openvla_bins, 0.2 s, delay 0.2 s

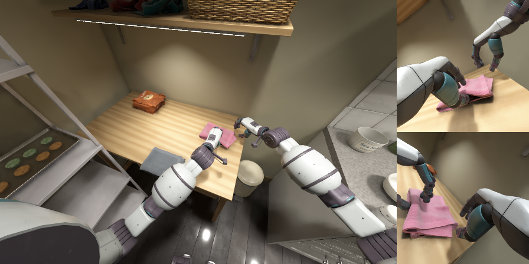R 258 -7 843, -20 31 93, -33 -92 23, 36, tips 21 30 153, 30 86 154, 6 86 155. L 121 43 807, 27 18 95, -21 97 -12, 29, tips 21 -34 153, 30 -82 155, 6 -83 154. Base. Head 12 48. Camera 1506, 0 -67 -74

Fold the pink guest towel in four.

127 128 130 121 134 130 77 128 128 128 128 128 128 128 128 128 124 129 122 124 129 138 79 128 130 128 128 127 128 128 127 128 128 128 128 128 128
